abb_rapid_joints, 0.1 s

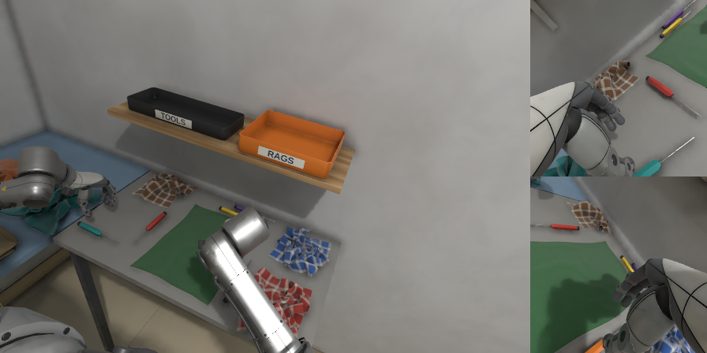R joints 27 40 -40 129 31 -80 33, 552 -133 119, 3 1 -100, 85 53 3, 49, tips 13 18 134, 25 83 136, 6 83 135, -11 84 131. L joints 11 54 -29 130 26 -75 47, 535 307 92, 0 0 -100, -99 11 0, 48, tips 13 -18 134, 25 -83 136, 6 -83 135, -11 -84 131. Torso joints 761. Base. Camera 62 -352 752, 78 25 -57, 38 -91 13
T_ROB_R: MoveAbsJ [26.8,39.8,-40.2,129.0,30.7,-80.1,33.0], vmax, fine, tool0;
T_ROB_R: g_MoveTo 48.8;
T_ROB_R: Set_thumb [13.3,18.2,133.9];
T_ROB_R: Set_index [24.7,83.4,135.6];
T_ROB_R: Set_middle [6.4,83.0,135.3];
T_ROB_R: Set_ring [-11.2,83.6,131.3];
T_ROB_L: MoveAbsJ [11.1,53.9,-28.9,130.0,26.5,-75.4,46.7], vmax, fine, tool0;
T_ROB_L: g_MoveTo 48.5;
T_ROB_L: Set_thumb [13.3,-18.3,133.8];
T_ROB_L: Set_index [24.7,-83.1,135.6];
T_ROB_L: Set_middle [6.4,-82.8,135.3];
T_ROB_L: Set_ring [-11.2,-83.9,131.3];
Set_torso [760.9];
Set_base [0.0,0.0,0.0];

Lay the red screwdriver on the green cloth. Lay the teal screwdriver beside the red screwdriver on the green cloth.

T_ROB_R: MoveAbsJ [30.0,37.1,-43.5,123.8,33.3,-76.5,27.5], vmax, fine, tool0;
T_ROB_R: g_MoveTo 40.4;
T_ROB_R: Set_thumb [13.3,20.2,133.9];
T_ROB_R: Set_index [24.7,78.4,135.6];
T_ROB_R: Set_middle [6.4,78.0,135.4];
T_ROB_R: Set_ring [-11.2,78.6,131.3];
T_ROB_L: MoveAbsJ [8.5,54.1,-28.2,129.5,25.0,-73.8,47.1], vmax, fine, tool0;
T_ROB_L: g_MoveTo 40.3;
T_ROB_L: Set_thumb [13.3,-20.3,133.8];
T_ROB_L: Set_index [24.7,-78.1,135.6];
T_ROB_L: Set_middle [6.4,-77.8,135.3];
T_ROB_L: Set_ring [-11.2,-78.9,131.3];
